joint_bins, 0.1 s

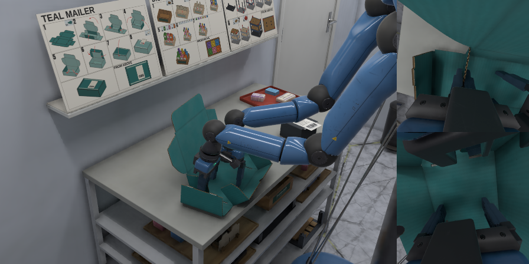R joints -29 21 66 12 -77 -53, 505 72 18, 5 26 -97, 98 -17 0, 87. L joints -4 15 80 1 -86 -7, 563 173 48, 17 -4 -98, -20 -98 0, 8. Torso joints 770. Base. Camera 259 1201 840, 26 -84 -48, -95 -30 0

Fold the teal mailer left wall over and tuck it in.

128 126 137 128 122 130 239 128 127 129 128 129 128 0 128 128 128 128
